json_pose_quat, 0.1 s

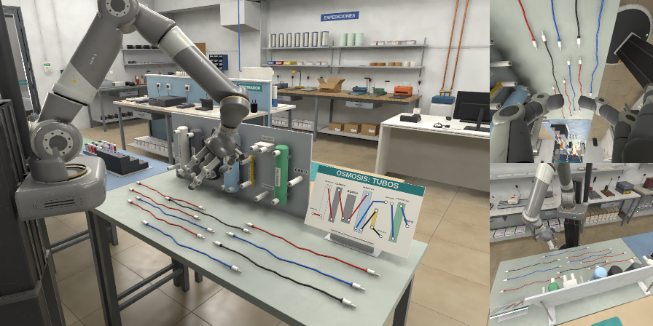R 520 42 273, -13 37 -92, -93 -38 -2, 23, tips 0 -24 158, 30 125 157, 0 22 160, -30 125 157. Base. Camera 232 -1011 670, 33 89 -31, 94 -35 -1
{"arm": {"position": [0.520, 0.042, 0.273], "rotation": [0.121, -0.814, 0.545, 0.161], "gripper": 0.023, "thumb": [0.000, -0.024, 0.158], "index": [0.030, 0.125, 0.157], "middle": [0.000, 0.022, 0.160], "ring": [-0.030, 0.125, 0.157]}, "base": [0.000, 0.000, 0.000]}

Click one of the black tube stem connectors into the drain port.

{"arm": {"position": [0.516, 0.029, 0.269], "rotation": [0.093, -0.823, 0.537, 0.156], "thumb": [0.000, -0.025, 0.157], "index": [0.030, 0.124, 0.157], "middle": [0.000, 0.021, 0.160], "ring": [-0.030, 0.124, 0.157]}, "base": [0.000, 0.000, -0.001]}
